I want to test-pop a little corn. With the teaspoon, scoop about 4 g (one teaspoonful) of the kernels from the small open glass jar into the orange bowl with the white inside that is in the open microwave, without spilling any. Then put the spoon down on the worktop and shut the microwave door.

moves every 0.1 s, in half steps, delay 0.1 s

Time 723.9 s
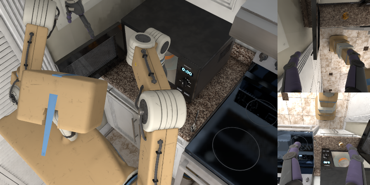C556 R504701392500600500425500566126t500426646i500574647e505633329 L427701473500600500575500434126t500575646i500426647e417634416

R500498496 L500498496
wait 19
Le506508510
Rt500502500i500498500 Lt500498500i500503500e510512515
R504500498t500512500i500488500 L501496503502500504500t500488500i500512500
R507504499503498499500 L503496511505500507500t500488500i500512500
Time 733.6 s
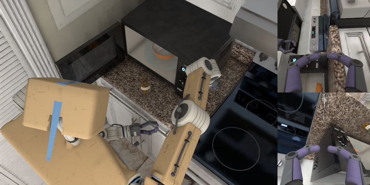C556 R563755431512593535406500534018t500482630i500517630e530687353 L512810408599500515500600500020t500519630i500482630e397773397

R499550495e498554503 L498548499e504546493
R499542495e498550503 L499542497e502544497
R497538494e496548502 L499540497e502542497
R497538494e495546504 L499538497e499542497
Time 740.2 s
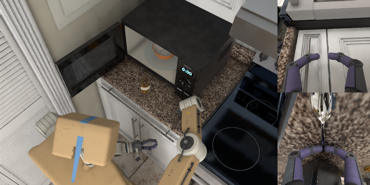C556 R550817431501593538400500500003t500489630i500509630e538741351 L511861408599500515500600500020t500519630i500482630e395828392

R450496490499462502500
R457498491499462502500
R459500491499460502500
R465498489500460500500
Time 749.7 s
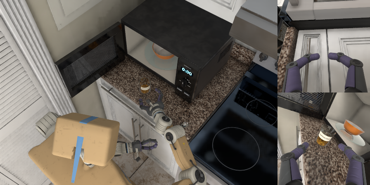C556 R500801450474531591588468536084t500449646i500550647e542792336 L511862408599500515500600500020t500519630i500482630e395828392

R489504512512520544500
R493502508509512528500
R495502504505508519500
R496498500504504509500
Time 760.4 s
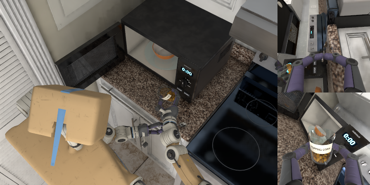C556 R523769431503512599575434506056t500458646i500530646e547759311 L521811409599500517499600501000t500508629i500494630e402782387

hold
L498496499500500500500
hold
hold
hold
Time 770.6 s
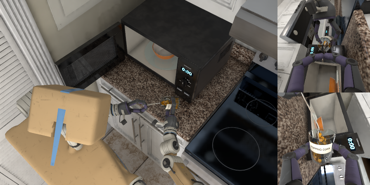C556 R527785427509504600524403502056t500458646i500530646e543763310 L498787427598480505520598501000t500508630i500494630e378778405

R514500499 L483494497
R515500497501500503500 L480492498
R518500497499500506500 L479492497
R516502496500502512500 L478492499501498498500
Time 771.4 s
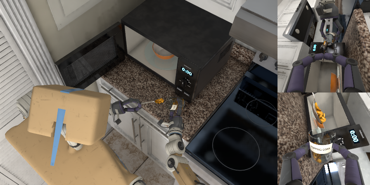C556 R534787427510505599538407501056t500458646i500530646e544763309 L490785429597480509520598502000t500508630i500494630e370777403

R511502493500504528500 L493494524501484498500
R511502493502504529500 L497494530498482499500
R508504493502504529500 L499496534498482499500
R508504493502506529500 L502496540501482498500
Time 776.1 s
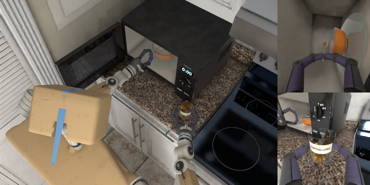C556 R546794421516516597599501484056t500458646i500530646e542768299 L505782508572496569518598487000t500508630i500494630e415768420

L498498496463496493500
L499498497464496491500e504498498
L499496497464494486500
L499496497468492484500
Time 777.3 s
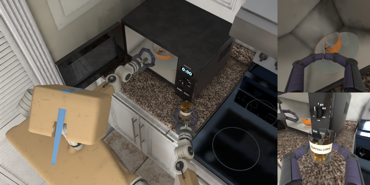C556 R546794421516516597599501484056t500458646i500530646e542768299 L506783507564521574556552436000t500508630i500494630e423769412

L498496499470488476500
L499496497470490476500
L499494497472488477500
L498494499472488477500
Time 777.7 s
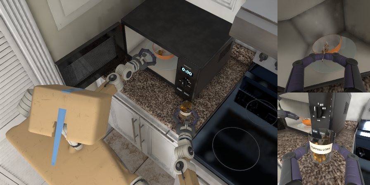C556 R547794421516516597599501484056t500458646i500530646e542768299 L506783507563526573567529432000t500508630i500494630e426768410

L498494499473488475500
L498494499471488474500
L498494499471488474500
L497494498471488474500e515488502
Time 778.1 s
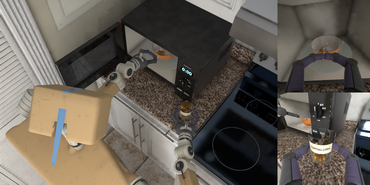C556 R547794421516516597599501484056t500458646i500530646e542768299 L506782507561530573577499436000t500508630i500494630e432766407

L497494498472488477500
L498494499475490479500e509492505
L498496499480492482500
L497498498485494487500e502496508
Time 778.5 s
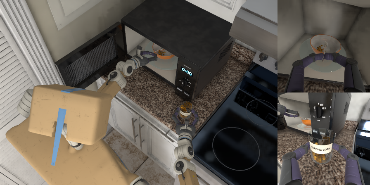C556 R546794421516516597599501484056t500458646i500530646e542768299 L506782507561534572579475444000t500508630i500494630e434765407

L498496499489496491500
hold
hold
L498496496
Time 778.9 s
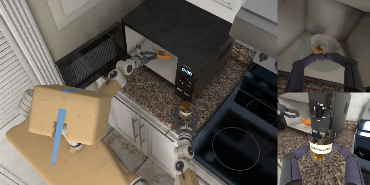C556 R547794421516516597599501484056t500458646i500530646e542768299 L506782507561535571579470447000t500508630i500494630e434765408

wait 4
L497498501
hold
hold
hold
R498500496 L496496495503500499500
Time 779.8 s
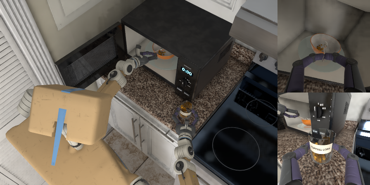C556 R547794421516516597599501484056t500458646i500530646e542768299 L506782508561535571579470447000t500508630i500494630e434765408

R498506496 L491494492507500499500
R497518494 L486492488516502500500e478518494
R495526493 L481492485523504499500e465526494
R494530490 L475492479528504500500e460530486
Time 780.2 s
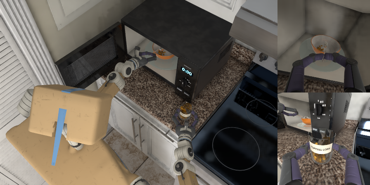C556 R546798420516516597599501484056t500458646i500530646e540769299 L504781506562528573578476443000t500508630i500494630e429769406

R496532491 L473490471532506500500
R495530493 L474492457532508500500
R497524494 L476496445528510500500
R499516495 L480500431522512501500
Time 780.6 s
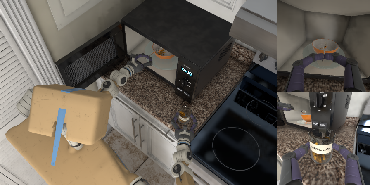C556 R546804419516515598599501484056t500458646i500530646e538770299 L500780499565514575576488436000t500508630i500494630e423774401

R499510497 L483502421518514501500
R498504499 L485504409513516501500
R498502499t500521496i500472491 L487508401510518503500
Rt500507499i500490498 L488510399508518502500
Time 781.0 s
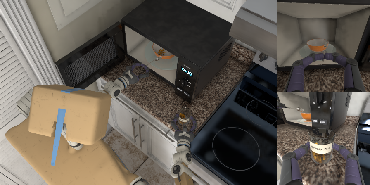C556 R546807419516515598599501484056t500458646i500530646e536771300 L496781479573507567568497426000t500508630i500494630e411781386

Rt500499500i500501500 L492512401508518502500
Rt500497500i500503500 L497516404508518502500
Rt500495500i500505500 L506520409506518501500
Rt500485500i500522500 L518528416506516501500
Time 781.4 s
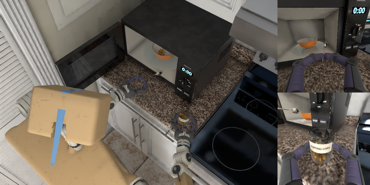C556 R546807419516515597599501484061t500455646i500533646e536771300 L496784461580506559559502420000t500508630i500494630e404782377

L528536419506516501500e483500481
Rt500495500i500515500 L541544429506516501500e485502505
Rt500503500 L548552435506516501500e498502515
Rt500505500 L550552445506514501500
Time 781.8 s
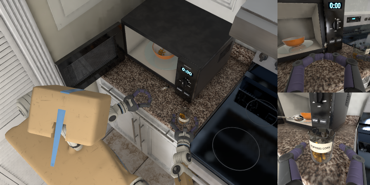C556 R546807419516516597599501484092t500443646i500552647e536771300 L503793444586504550550507414000t500508630i500494630e400782372

L547550451505512503500
R498494492 L541546461503510502500
R496492484 L532540472502510501500
R494488471 L522534490502506501500
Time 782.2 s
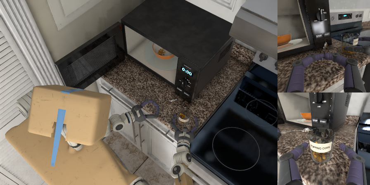C556 R546807418516516597599501484088t500447646i500552646e536771300 L513803435590503543543510410000t500508630i500494630e404782374

R492484458e515496462 L514530499
R490480446e517492450 L510522503e509500528
R489478438e518490444 L504516505
R491474431503500499500e518484436 L501510505
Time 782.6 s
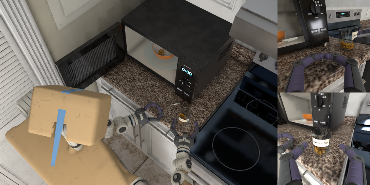C556 R544804409516516597599501483088t500447646i500552646e539770291 L516810435591503542541511410000t500508630i500494630e408782379

R498468427 L501506503t500492495i500516487
R503468430 Lt500497498i500506496
R503470437 Lt500501500i500499500
R502476455 Lt500503500i500497500
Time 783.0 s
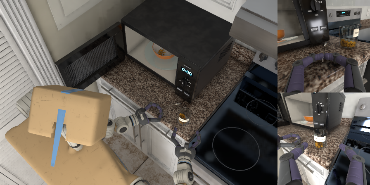C556 R545798393516515597599501483088t500447646i500552646e544765274 L517811435591503542541511410000t500509630i500494630e409781382

R502482471 Lt500505501i500495500
R499490486500500500500 Lt500513502i500487500
R498496496 Lt500510500
Lt500506499i500492500
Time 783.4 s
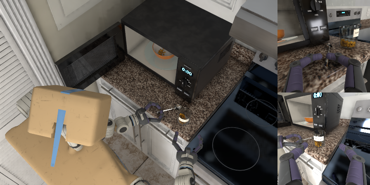C556 R545796388516515597599501483088t500447646i500552646e545763271 L517811435591504542541511409014t500517631i500486630e409781382

Li500497500
Lt500499500
hold
hold
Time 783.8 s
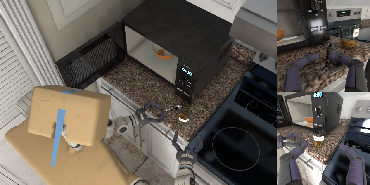C556 R545796389516515597599501483088t500447646i500552646e545763271 L517811435591504542541511410022t500520630i500481630e409781382

hold
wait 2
R496498502
hold
hold
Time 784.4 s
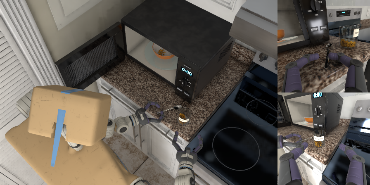C556 R545796389516515598599501483088t500447646i500552646e545763271 L517811435591504542541511410022t500520630i500481630e409781382

hold
L494490499t500512500i500488500
L490482497t500516507i500476515
L479470497t500525514i500471516
L464460495503500499500t500522514i500478513
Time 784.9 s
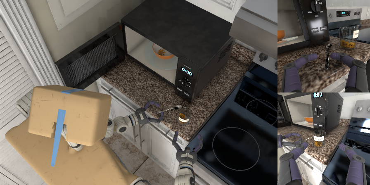C556 R545796389516515598599501483088t500447646i500552646e545763271 L516810435591504542541511410040t500528632i500472634e407782381

L439452498508498498500
R496496500 L419450500512496495500t500506503
L400450503515496495500
L387452505517494494500t500501500
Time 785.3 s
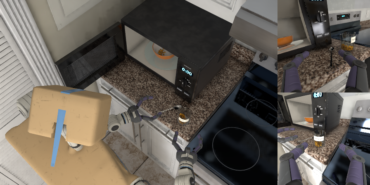C556 R545796389516515598599501483088t500447646i500552646e545763271 L505801435590501543542515411083t500550646i500450647e396783375

L380452505517494494500
L382454504517494494500
L380454505518494492500
L379454507518494492500
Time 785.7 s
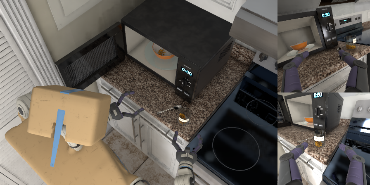C556 R545796389516515598599501483088t500447646i500552646e545763271 L481791436589494546546523414084t500551646i500450647e376780369

L379454507520494493500
L379454507520494493500
L377454506518494492500
L380454505518494492500
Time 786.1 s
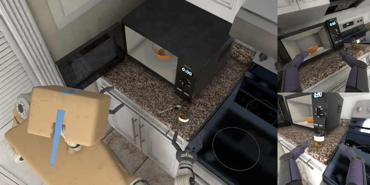C556 R545796389516515598599501483088t500447646i500552646e545763271 L456782437586485548550532420084t500551646i500450647e357772365

L380454505518492492500
L377452506520492493500
L379454507520494493500
L379454507518494492500
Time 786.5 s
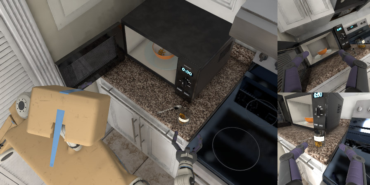C556 R545796389516515598599501483088t500447646i500552646e545763271 L428771438583474549555541428084t500551646i500450647e341756359

L381454506518492492500
L379454507519492495500
L388458515517494494500
L399462523513496494500
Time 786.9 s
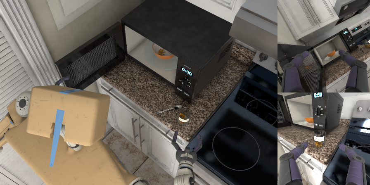C556 R545796389516515598599501483088t500447646i500552646e545763271 L406762439581467549559547434084t500551646i500450647e336749356

L417466536510496494500
L442472545
L471478550
L497486549
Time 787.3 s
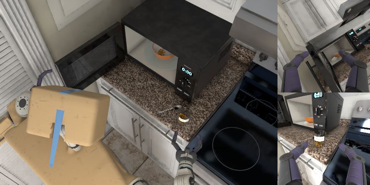C556 R545796389516515598599501483088t500447646i500552646e545763271 L389756446579462548561550438084t500551646i500450647e335748358

L521492549e500520541
L537496544
L539498536
L533498530
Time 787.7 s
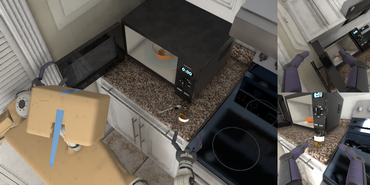C556 R545796389516515597599501483088t500447646i500552646e545763271 L393754458579461548562550439084t500551646i500450647e335753368

L525498521
L515496513
L507498504
hold
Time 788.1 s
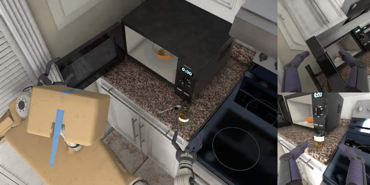C556 R545796389516515597599501483088t500447646i500552646e545763271 L398754462578461548562550439084t500551646i500450647e336755371

hold
L499496497
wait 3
L502498497
hold
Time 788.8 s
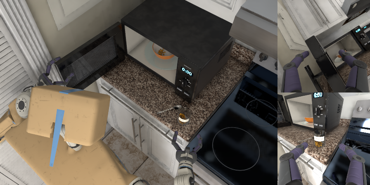C556 R545796389516515597599501483088t500447646i500552646e545763271 L398754462578461548562549439084t500551646i500450647e336755371

hold
hold
L501498494
L507496488
L514496480502500501500
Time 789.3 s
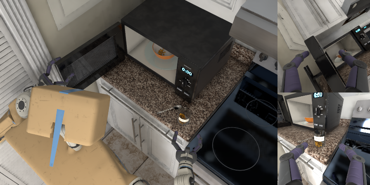C556 R545796389516515597599501483088t500447646i500552646e545763271 L399754462578461548562549439084t500551646i500450647e336755371

L521496471502502501500
L533494462502504501500
L543494453502504501500
L555498444503506502500
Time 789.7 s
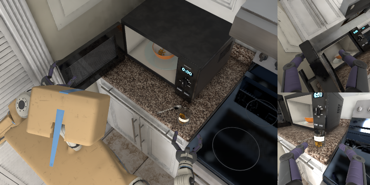C556 R545796389516515597599501483088t500447646i500552646e545763271 L404754455579461547561550439085t500551646i500449647e337755366

L567498439503508502500
L576498440502508504500
L585498440502508504500
L592498444502510504500e509512505
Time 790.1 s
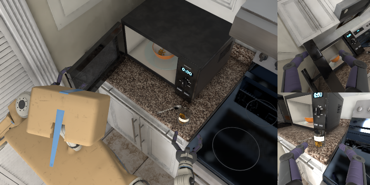C556 R545796389516515597599501483088t500447646i500552646e545763271 L419754443582462543557553437085t500551646i500449647e338755363

L593500450502510504500e514522512
L595500458502508504500e525532517
L599500464502508504500e536544518
L600498470502508504500e546550524
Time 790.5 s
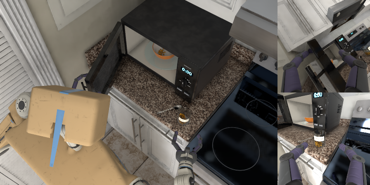C556 R545796389516515597599501483088t500447646i500552646e545763271 L437754434584462538553554435085t500551646i500449647e342760365

L601498477501506503500e554552526
L606500484501506503500e567554529
L603500492501506503500e576552532
L604500499502506504500e581548535
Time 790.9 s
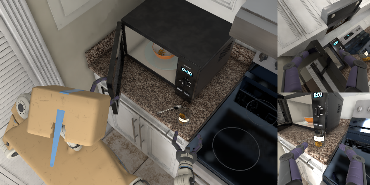C556 R545796389516515597599501483088t500447646i500552646e545763271 L459754429586463534550556434084t500551646i500450647e354771369

L603500506502506504500
L605500514501506503500
L602498519
L601498528501504503500
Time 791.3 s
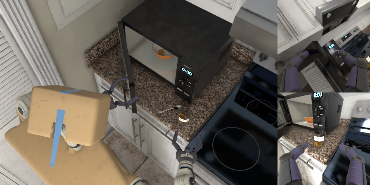C556 R545796389516515597599501483088t500447646i500552646e544763271 L484754431588463530547557433084t500551646i500450647e377781379

L599500533
L595500540
L588498543499502502500
L580498546
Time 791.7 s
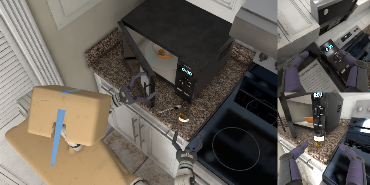C556 R545796389516515597599501483088t500447646i500552646e544763271 L505754438589463528546558432084t500551646i500450647e396783389

L570498547
L561498546499500502500
L551498540
L541498537
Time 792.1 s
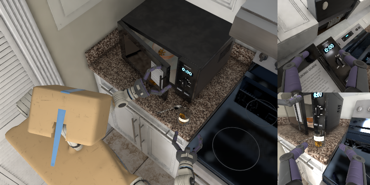C556 R545796389516515597599501483088t500447646i500552646e544763271 L519754446589463527545558432084t500551646i500450647e407780397

L536498534
L527498529
L523498525
L513496517
